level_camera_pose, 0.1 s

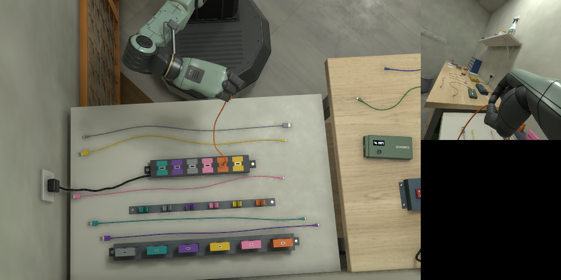R 65 1150 377, 58 81 -1, 72 -53 -44, 0, tips 22 48 129, 25 64 130, 8 54 76, -14 52 67. Base. Camera 2269, 0 98 20, 100 0 0
R516787344558581499572447456000t500500500i500500500m500500500r500500500 B500500500

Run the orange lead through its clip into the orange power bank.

R515789347563577501571443459001t501509495i501492495
